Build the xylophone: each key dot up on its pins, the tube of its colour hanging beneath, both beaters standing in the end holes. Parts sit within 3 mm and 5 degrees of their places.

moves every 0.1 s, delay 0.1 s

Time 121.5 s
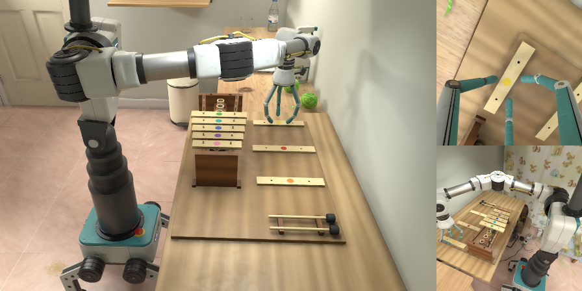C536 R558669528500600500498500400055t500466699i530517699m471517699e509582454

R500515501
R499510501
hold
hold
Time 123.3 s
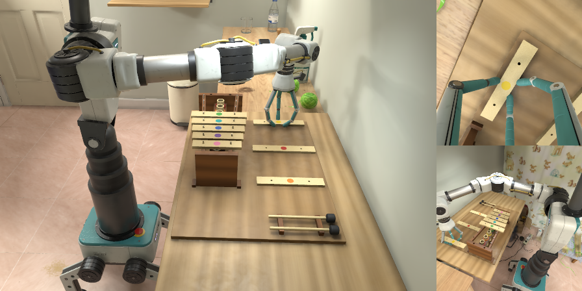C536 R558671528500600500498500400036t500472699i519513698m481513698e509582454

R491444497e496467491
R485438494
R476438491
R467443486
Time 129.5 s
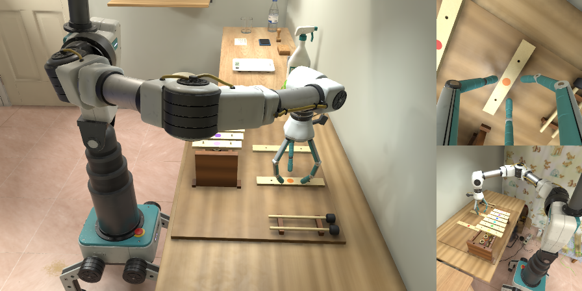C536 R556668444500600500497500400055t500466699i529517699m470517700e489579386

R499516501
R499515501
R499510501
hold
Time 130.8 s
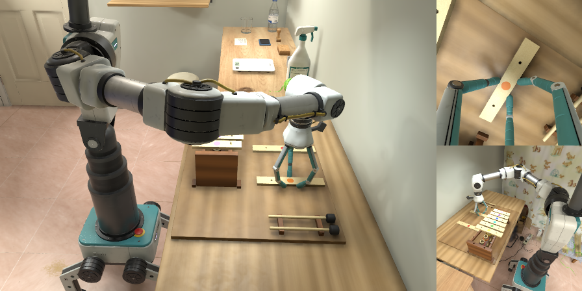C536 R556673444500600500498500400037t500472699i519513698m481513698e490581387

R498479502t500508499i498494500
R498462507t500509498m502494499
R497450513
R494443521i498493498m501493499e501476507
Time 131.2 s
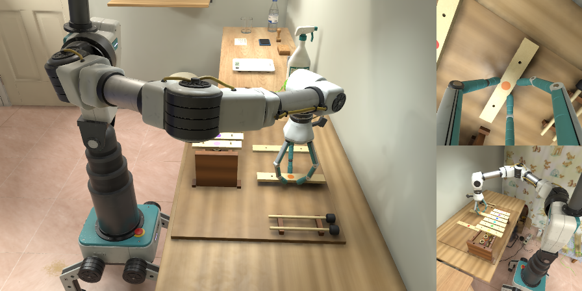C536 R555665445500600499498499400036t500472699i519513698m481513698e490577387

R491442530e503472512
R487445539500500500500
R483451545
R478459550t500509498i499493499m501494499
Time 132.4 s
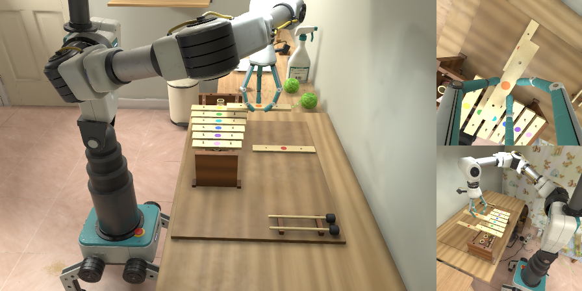C536 R529633491501600499498499400037t500472699i519512699m480512699e498557410

R449504546501500500500
R449506542
R451507538
R460508529e505497521
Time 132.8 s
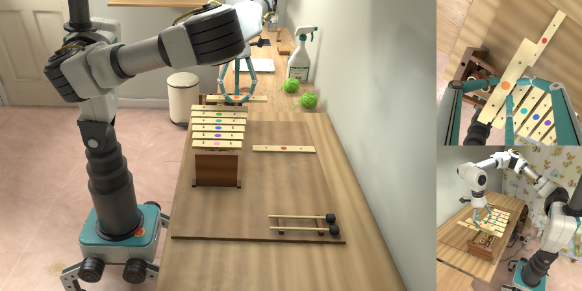C536 R512635506501600500498500400037t500472699i519512699m480512699e500555420

R471509520e503497514
R484506510e502501507
Re501502501
R497500502
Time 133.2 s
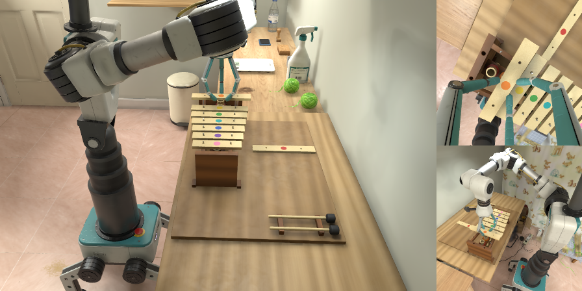C536 R503638513501600500498500400037t500472699i519512699m480512699e501554425

hold
hold
R499503501
R499508501
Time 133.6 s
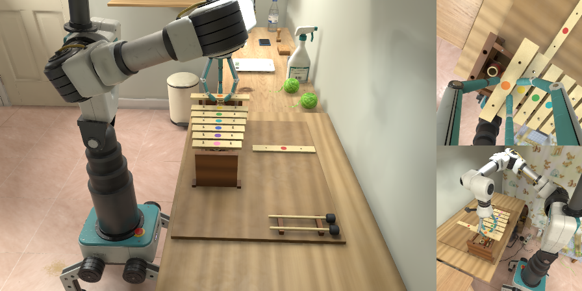C536 R503638513501600500498500400037t500472699i519512699m480512699e501554425

R499512500500500501500
R499512501
R499509500
hold
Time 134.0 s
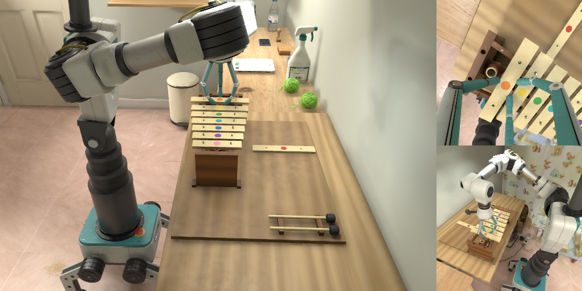C536 R502642513500600500498500400037t500472699i519512699m480512699e502557425

hold
R499499501
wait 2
R499498501t500505499i500497499m500497499
R499497501t500499500i500499500m500499500
R499496501i501500500m499500500
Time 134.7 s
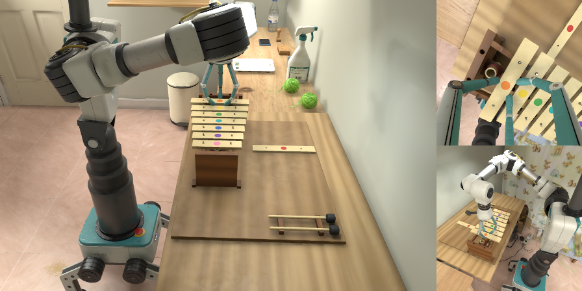C536 R502642513500600500498500400037t500471699i520512698m480512698e502557425

R499494501t500499500i502501500m498501500
R500488501t500499500i503501500m497501500
R503482499t500498500i503502500m497502500
R517481492500500499500t500495500i507504500m493504500
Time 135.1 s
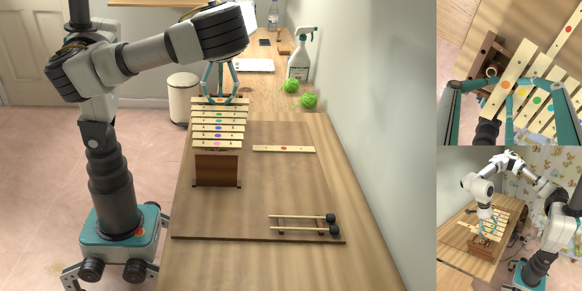C536 R503640512500600500498500400042t500469699i522513699m478513699e502556425

R533485484t500497500i507504501m493504501
R548492476e496505480
R557499471
R561505470i501500500
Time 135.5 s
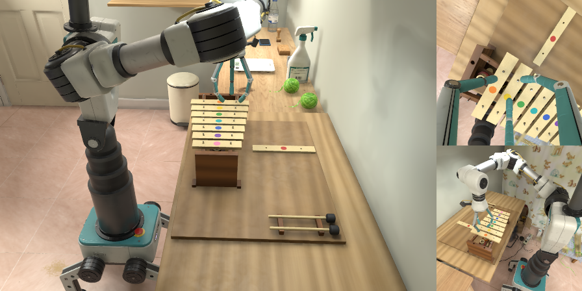C536 R517636505500600501497501400055t500465699i529517699m471517700e500556418

R562511469
R561518469
R559524471
R554533473
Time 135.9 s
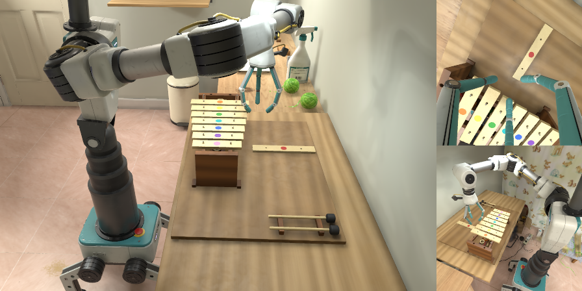C536 R539641495500600501498501400055t500465699i529517699m471517700e501563414

R548542476
R539550480e508528503
R529553485
R518547492
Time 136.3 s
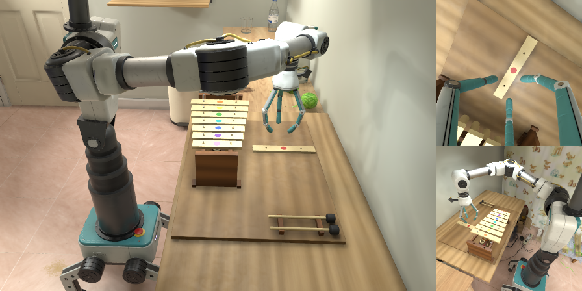C536 R554657487499600500497500400055t500465699i529517699m471517700e504573415

R509536496
R503521499
hold
hold
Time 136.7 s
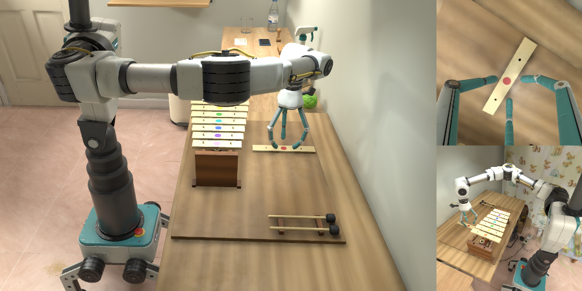C536 R556667486500600500497500400055t500465699i529517699m471517700e505578415

hold
hold
R499505501
R500511501
R500516501
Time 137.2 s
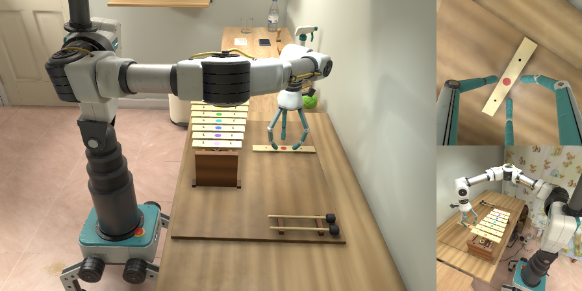C536 R557668486500600500497500400055t500465699i529517699m471517700e505579415

R500515501
R499510501
hold
hold
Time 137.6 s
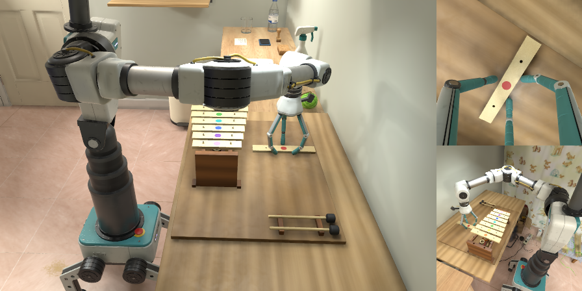C536 R557673486500600500498500400055t500465699i529517699m471517699e505581416

Rt500502500i498499500m502499500
Rt500508500i493496500m507496500
Rt500501500i499499500m501499500
Rt500505499i493496499m508495499
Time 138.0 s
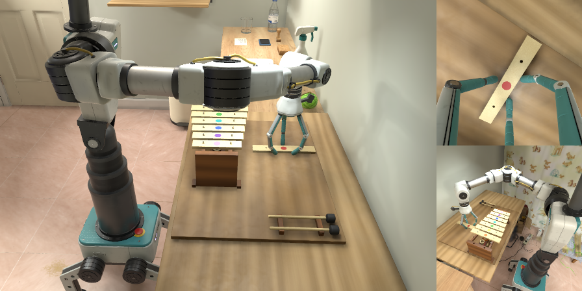C536 R557673486500600500498500400048t500470699i526515699m473516699e505581416

Rt500508498i489493497m512493497
hold
Rt500508498
Rt500508499i496494499m503495500
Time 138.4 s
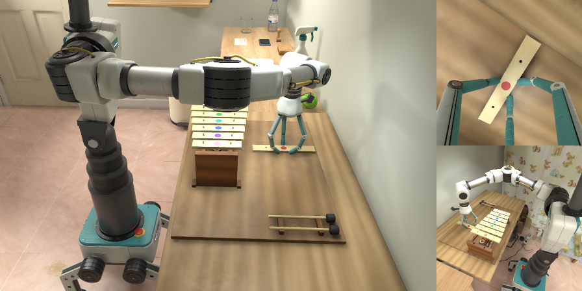C536 R557673486500600500498500400036t500472698i519513698m482513698e505581416

Rt500509499m502494500
R499499501499500500500t500508499
R499497501i497493499m501493499
R499490501
R500479501
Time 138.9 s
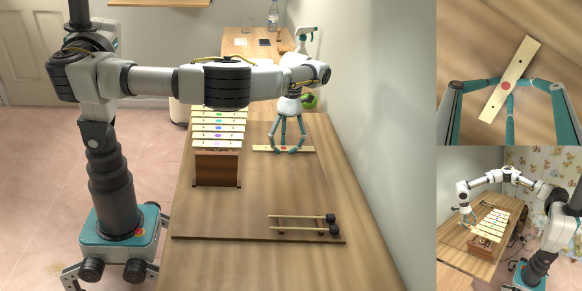C536 R557673486500600500498500400036t500472699i519513698m482513698e505581416

R501463502i499493499
R502450505
R502440510
R500437515
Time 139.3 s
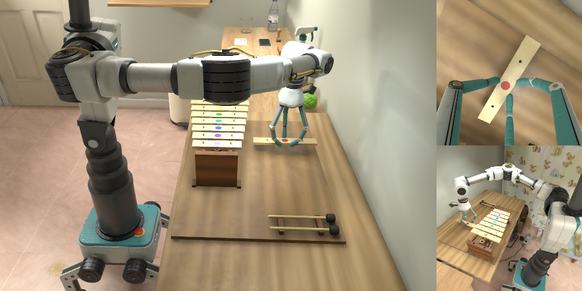C536 R558660487500600500497500400036t500471699i519512698m481512698e504574417

R493439524i499493499m500494499e499471517
R485444531e499470521
R472455537
R461466540
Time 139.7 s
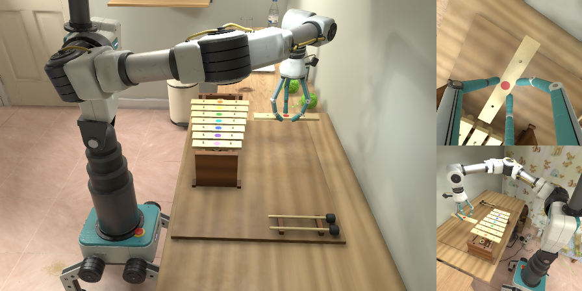C536 R556643493500600500498500400036t500471699i519512699m481512698e504566421

R453478540
R447487539500501501500
R444494536
R441498534
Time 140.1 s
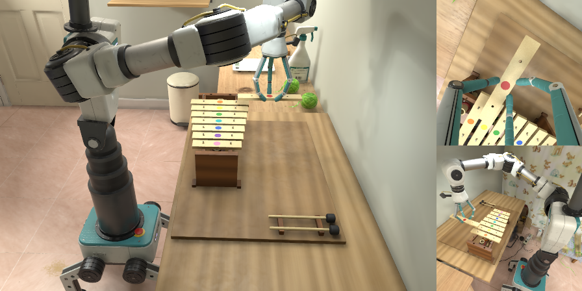C536 R539633508500600500497500400036t500471699i519512699m481512698e503558427

R439502531
R438504529
R440505525e499492513
R443507521
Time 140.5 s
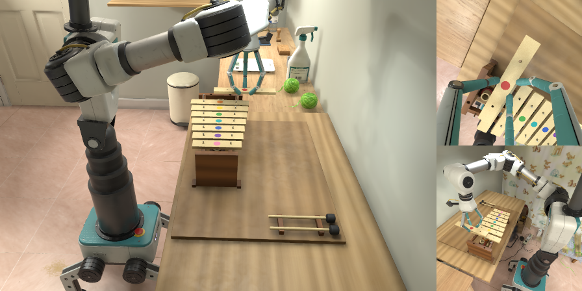C536 R518634518500600499497499400036t500471699i519512699m481512698e503556432

R455508515
R468509510
R483506505
hold
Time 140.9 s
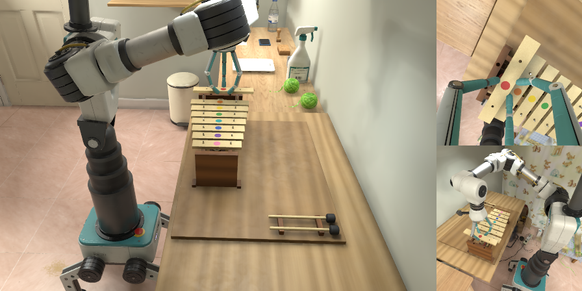C536 R504637523500600499497500400036t500471699i519512699m481512698e503554435

R497501501
hold
hold
R499499501
hold
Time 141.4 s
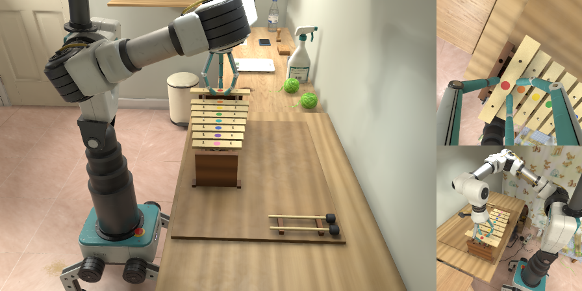C536 R503638523500600500497500400036t500471699i519512699m481512698e503555435

R499499501501499500500
R500500500502499500500
R500501499503499500500
R499502499503500500500
R499504500
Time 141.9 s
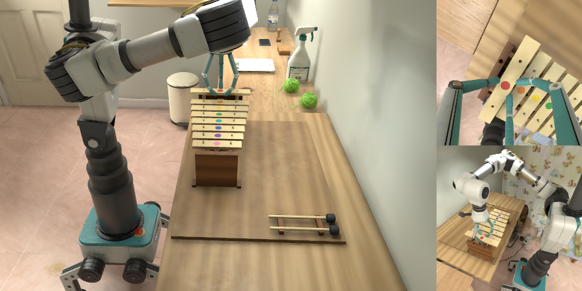C536 R503638523500600502498502400036t500471699i519512699m481512698e503555434

R499507501501500500500
R499511501
R499511501t500510497i500493499m500494499
R499507501
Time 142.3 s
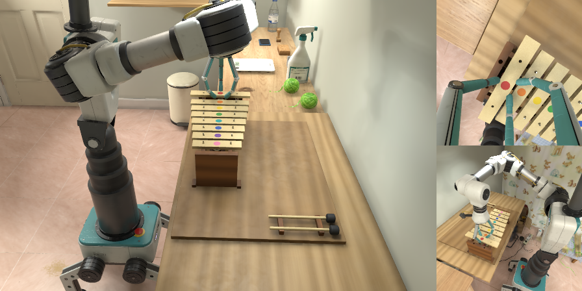C536 R503642523499600504498504400036t500471699i519512699m481512698e504558432

hold
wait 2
Rt500508498i500495499m500495499
R499497501t500503500i500498500m500498500
R499496501t500499500i501500500m499500500
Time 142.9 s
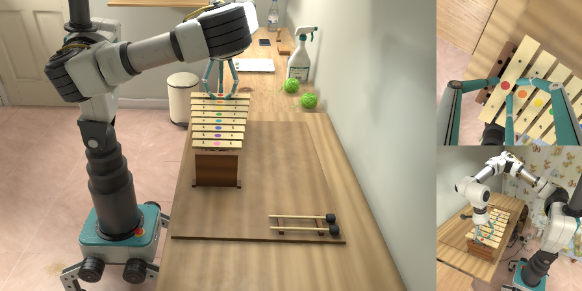C536 R503642523499600504498504400036t500471699i519511698m481512698e504558432

R499494501t500499500i501501500m499501500
R500488500t500499500i502501500m498501500
R502481497500502500500t500498500i503501500m497501500
R509478485500510500500t500495500i506503500m493503500
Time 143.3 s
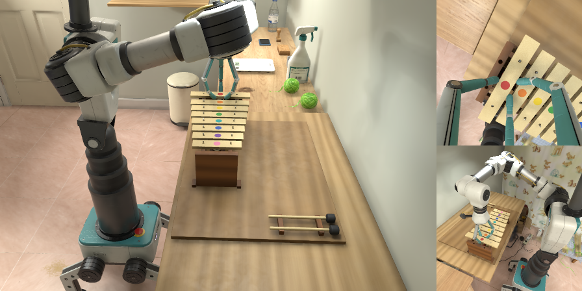C536 R503640523499600504498504400040t500469699i521513699m480513698e503557432

R518479470500520500500i508504501m492504501
R529484452500528500500t500499500e486493453
R536491440500533500500e483497446
R540498433499534500500m498501500e481500445
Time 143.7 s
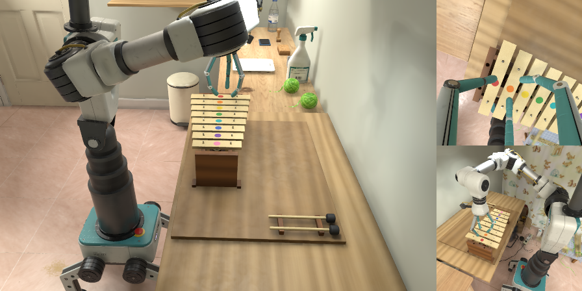C536 R510634511500600504474504403054t500465699i528517700m472517699e499554418

R541503432499533501500e481506447
R542508432499532501500e481508453
R542511432499532500500e482512457
R541514432499531500500e482514460
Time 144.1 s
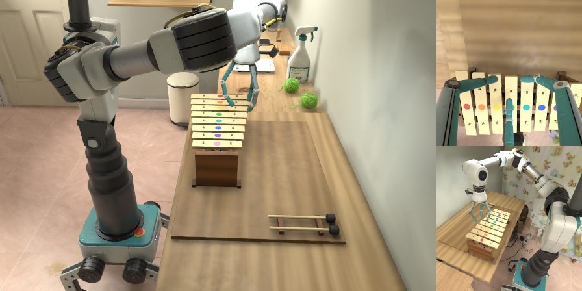C536 R525635488500600504439503421055t500466699i529517700m470517699e493556401

R540515433499531500500e484515466
R540518433498530500500e485515469
R541518433498530500500e487514474
R540519433499530500500
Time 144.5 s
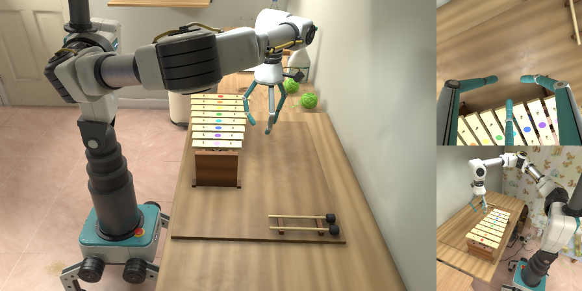C536 R540641464501600502414502449055t500466699i529517700m470517699e487561390

R540520434499530500500
R541521434499530500500
R541521434499529500500
R540520434499529500500
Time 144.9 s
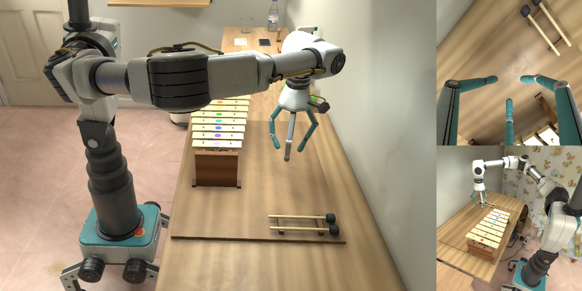C536 R555648441500600502402501482055t500466699i529517700m470517699e485567384

R539521434498529500500
R538520436498529500500e507516504
R535519442499527499500e510515507
R528516455499520499500
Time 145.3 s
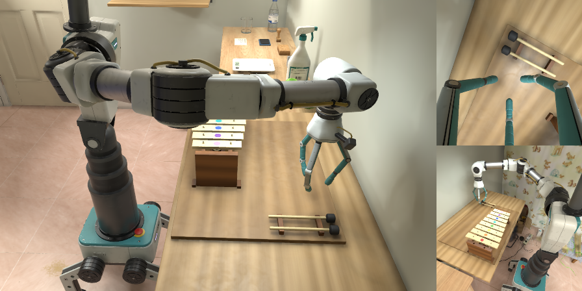C536 R569656419499600501401499517055t500466699i529517700m470517699e487572385

R519512469499511499500
R509507484499505499500
R503503493
hold
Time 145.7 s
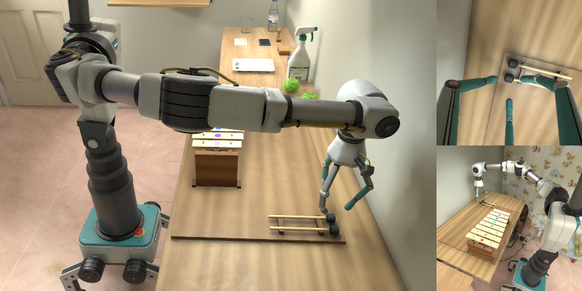C536 R575660408500600500405500530055t500466699i529517700m470517699e489575386

hold
hold
R499504502t500502500i497498500m502499500
R499508502t500508500i493496500m507496500
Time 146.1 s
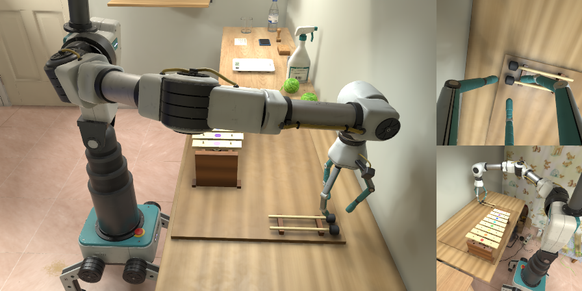C536 R576661407500600500405500531054t500466699i529516700m470517699e489575386

R498513501t500502500i499499500m501499500
R499515501t500504499i494496498m506496499
R498515501t500501500i498499500m501499500
R499515501t500504500i496498500m504498500
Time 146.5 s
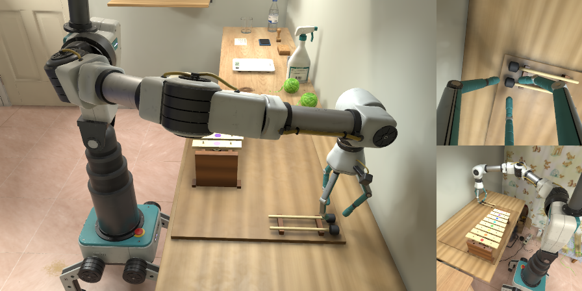C536 R576666408500600500405500531043t500471699i523513699m475514699e489577386

R499514501t500503501i498499501m503499501
R499513501t500503501m503498501
R499508501t500499500m501500500
Rt500505499i493496498m506496498
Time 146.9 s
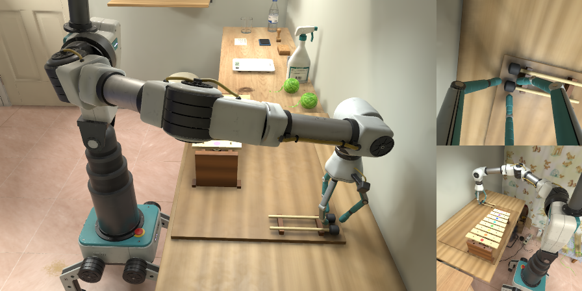C536 R576671407500600500405500531036t500475700i520512699m479512700e490580386

Rt500502500i499500500m501499500
Rt500504499i497498499m504497499
Rt500500501i503502501m498501501
hold
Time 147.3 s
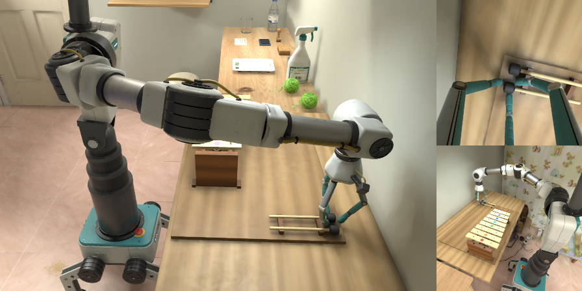C536 R576672408500600500405500531029t500478699i517510699m482510699e490580386

Rt500499501
R498498501
hold
hold
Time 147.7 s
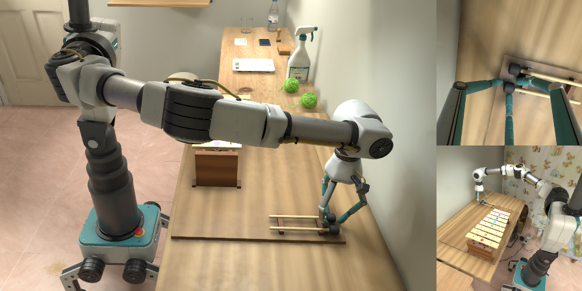C536 R576671408500600500405500531032t500477700i519511699m480511699e490580386

hold
Rt500502500i499499500m501500500
Rt500506500i496498500m504498500
hold
Rt500506500i496498500m504498500
Ri496498500m504498500
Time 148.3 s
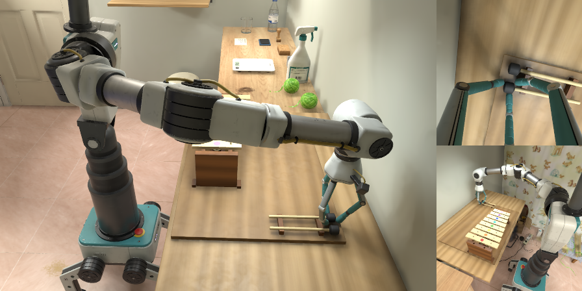C536 R576671408500600500405500531025t500482700i516510699m483510700e490580386

Rt500504499i496497499m504497499
Rt500507497i491494497m509494497
Rt500512495i486492494m514491494
R498497501t500511496
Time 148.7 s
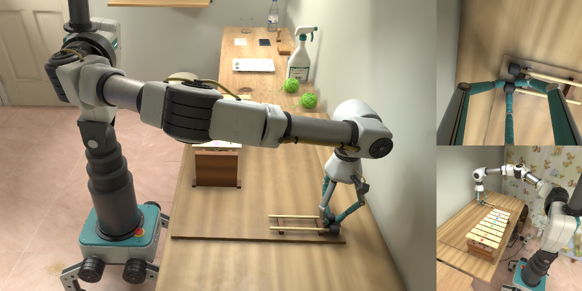C536 R576671407500600500405500531022t500484699i515509699m484509700e490580386

R498490502m514492495
R498481502m514493495
R496467506504493502500
R492455511510484504500
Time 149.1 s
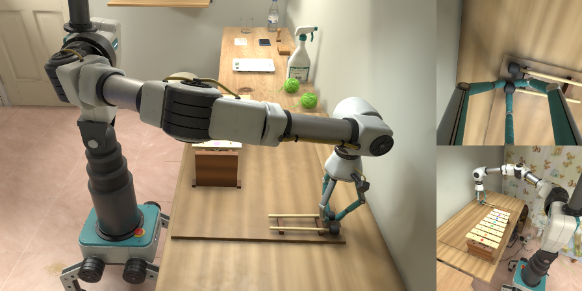C536 R575668408500600500405500530021t500485699i515509699m485509699e489578386

R487449519515475505500
R482447527518470505500
R478449535520468504500
R475452540521468504500
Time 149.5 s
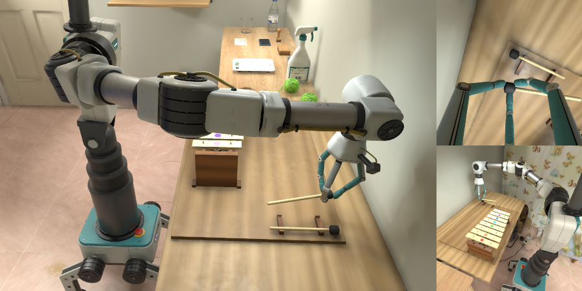C536 R570651415492598516400492501021t500485699i515509699m485510699e488575385

R473455544522469503500
R470457548523469503500
R468458552524470502500e504504504
R467460554525470501500e505504505
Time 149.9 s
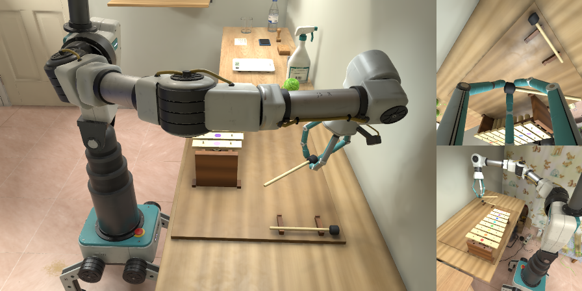C536 R562637429481592534406493467021t500485699i515509699m485510699e488575385

R466462556525471501500
R466464557525473500500
R465467558526474500500t500509497i486493495m513491495
R464469559526475500500
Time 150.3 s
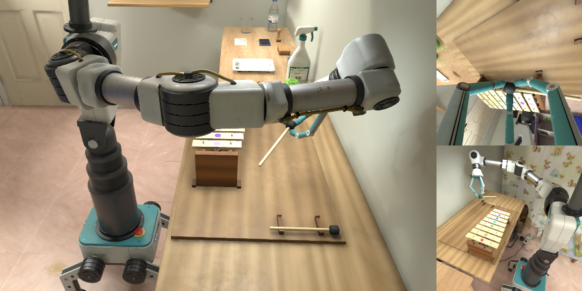C536 R548622452464578551426509434021t500485699i515509699m485510699e490578387

R464471560527476499500
R463472561527478499500
R463474562528479499500e510521512
R463476562528480499500e511522515
